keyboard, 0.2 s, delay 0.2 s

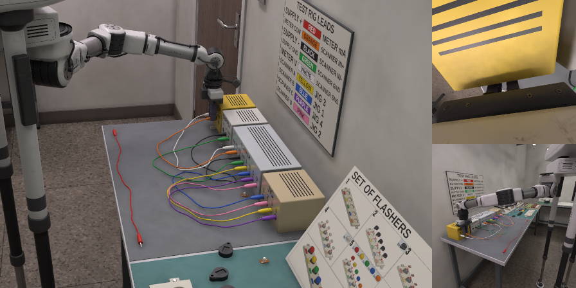R 30 898 1881, 2 100 1, 26 0 -97, 10. Base. Camera 946, 2 47 88, 100 -5 0

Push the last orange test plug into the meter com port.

> z15
